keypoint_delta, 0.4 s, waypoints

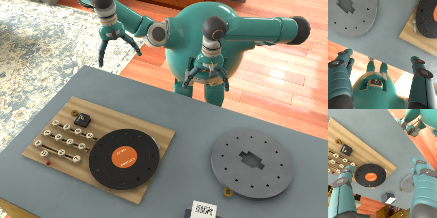R -165 697 868, 13 99 -3, 93 -11 34, 126, tips 0 -75 146, 12 74 147, -12 74 147. L 149 728 747, 0 100 0, -100 0 2, 126, tips 0 75 145, 12 -74 147, -12 -74 147. Base. Camera 986, 0 75 66, 100 0 0

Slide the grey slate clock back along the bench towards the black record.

R489552448569498439475494569 L500500500 B499501500
